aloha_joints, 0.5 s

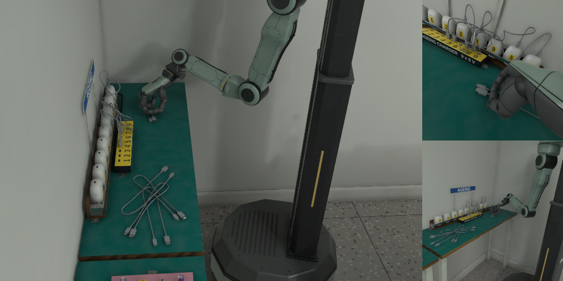R joints 22 8 96 38 -83 -34, 576 -35 11, -6 30 -95, 94 34 5, 0, tips 23 50 128, 25 66 130, 8 52 87, -13 49 77. Torso joints 655. Base. Camera 91 1732 1114, 11 -82 -56, -99 -16 4
[0.389, 0.137, 1.677, 0.664, -1.446, -0.600, 0.00, 0.023, 0.050, 0.128, 0.025, 0.066, 0.130, 0.008, 0.052, 0.087, -0.013, 0.049, 0.077, 0.655, 0.000, 0.000, 0.000]

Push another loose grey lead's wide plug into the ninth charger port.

[0.398, 0.149, 1.703, 0.665, -1.482, -0.583, 0.00, 0.023, 0.051, 0.127, 0.026, 0.066, 0.130, 0.008, 0.053, 0.080, -0.013, 0.050, 0.072, 0.655, 0.000, 0.000, 0.000]
